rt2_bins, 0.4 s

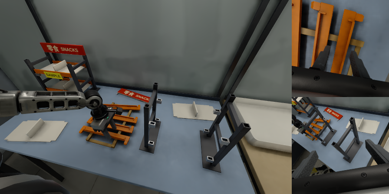R 417 -243 379, 39 70 -60, 79 -58 -16, 110. L 356 330 45, 4 -17 -98, -99 -17 -1, 46. Base. Head 24 39. Camera 118 35 547, 70 32 -63, 41 -91 0

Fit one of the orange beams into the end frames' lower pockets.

0 138 148 127 128 174 91 0 128 125 111 130 129 128 241 128 128 128 128 128
